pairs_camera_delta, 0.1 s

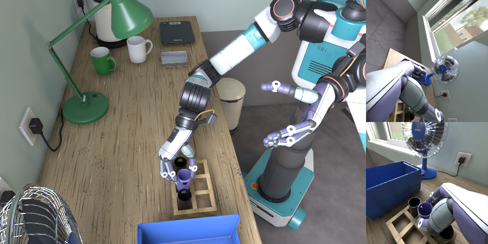R 0 151 732, 28 92 29, -87 37 -32, 31, tips 16 22 122, 21 67 123, 4 68 123, -12 62 120, -28 63 108. L 174 -20 543, -100 -1 10, 5 -93 37, 93, tips 15 10 122, 21 -103 119, 4 -105 123, -13 -106 119, -28 -102 98. Camera 725, 0 -68 -73

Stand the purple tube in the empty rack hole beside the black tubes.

R: position x=-2 y=-1 z=+2 rotation rx=-2.0 ry=+1.5 rz=-1.4 grip=-15 thumb thumb_x=+1 thumb_y=+13 thumb_z=-3 index index_x=-1 index_y=-7 index_z=-2 middle middle_x=+1 middle_y=-6 middle_z=-1 ring ring_x=+0 ring_y=+0 ring_z=+0 little little_x=+0 little_y=+0 little_z=+0 | L: position x=+0 y=+0 z=+0
